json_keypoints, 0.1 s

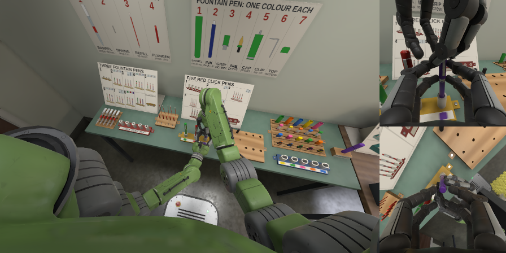R 512 20 149, 0 0 -100, -76 -65 0, 21, tips 18 -18 146, 18 19 146, -18 19 147, -18 -19 146. L 519 6 102, 99 -15 -2, -15 -99 0, 11, tips 19 13 146, 18 -14 146, -18 -14 146, -18 13 146. Base. Camera 99 15 840, 51 11 -86, 22 -98 0
{"right": {"points": [511.5, 19.9, 268.7, 527.4, 33.1, 148.7, 496.3, 6.4, 148.7], "thumb": [18.2, -18.4, 146.1], "index": [18.4, 18.7, 146.3], "middle": [-18.4, 18.7, 146.6], "ring": [-18.4, -19.2, 146.2]}, "left": {"points": [400.2, 24.2, 104.1, 516.4, -9.2, 102.2, 521.1, 21.1, 102.2], "thumb": [18.8, 12.8, 145.7], "index": [18.4, -13.8, 146.1], "middle": [-18.4, -14.1, 145.9], "ring": [-18.4, 12.7, 145.6]}, "base": [0.0, 0.0, 0.000]}

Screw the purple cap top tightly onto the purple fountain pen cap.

{"right": {"points": [507.0, 12.8, 269.0, 515.0, 31.5, 149.0, 499.6, -6.1, 149.0], "thumb": [18.2, -18.8, 146.2], "index": [18.4, 18.5, 146.3], "middle": [-18.4, 18.8, 146.0], "ring": [-18.4, -19.2, 146.1]}, "left": {"points": [400.2, 24.0, 104.1, 517.3, -4.0, 102.1, 520.3, 15.7, 102.1], "thumb": [18.8, 7.0, 143.9], "index": [18.4, -5.7, 143.1], "middle": [-18.4, -6.7, 143.5], "ring": [-18.4, 4.4, 142.3]}, "base": [0.0, 0.1, 0.000]}
